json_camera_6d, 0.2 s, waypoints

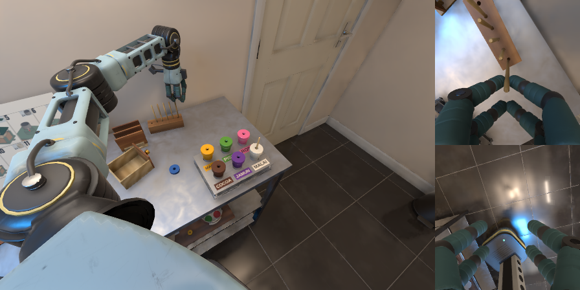R 614 282 343, 1 64 76, 25 74 -63, 48, tips 19 -32 131, 19 32 132, -19 32 131, -19 -32 131. L -162 -196 719, 0 64 77, 17 -76 63, 1, tips 19 8 131, 19 -9 132, -19 -7 131, -19 5 131. Base. Head 36 50. Camera 1421, 0 -64 -77
{"right": {"position": [0.614, 0.282, 0.343], "rotation": [0.967, -0.200, 0.156, 0.253, 0.738, -0.626], "gripper": 0.048, "thumb": [0.019, -0.032, 0.131], "index": [0.019, 0.032, 0.132], "middle": [-0.019, 0.032, 0.131], "ring": [-0.019, -0.032, 0.131]}, "left": {"position": [-0.162, -0.196, 0.719], "rotation": [-0.985, -0.131, 0.114, 0.174, -0.757, 0.630], "gripper": 0.001, "thumb": [0.019, 0.008, 0.131], "index": [0.019, -0.009, 0.132], "middle": [-0.019, -0.007, 0.131], "ring": [-0.019, 0.005, 0.131]}, "base": [0.000, 0.000, 0.000], "head": [0.626, 0.871]}

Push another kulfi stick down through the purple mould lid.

{"right": {"position": [0.614, 0.282, 0.342], "rotation": [0.967, -0.196, 0.160, 0.253, 0.734, -0.631], "gripper": 0.048, "thumb": [0.019, -0.032, 0.131], "index": [0.019, 0.032, 0.132], "middle": [-0.019, 0.032, 0.132], "ring": [-0.019, -0.032, 0.131]}, "left": {"position": [-0.074, -0.159, 0.619], "rotation": [-0.983, -0.143, 0.114, 0.183, -0.753, 0.632], "gripper": 0.000, "thumb": [0.019, 0.003, 0.129], "index": [0.019, -0.001, 0.128], "middle": [-0.019, -0.002, 0.128], "ring": [-0.019, -0.001, 0.128]}, "base": [-0.001, 0.000, 0.000], "head": [0.625, 0.871]}
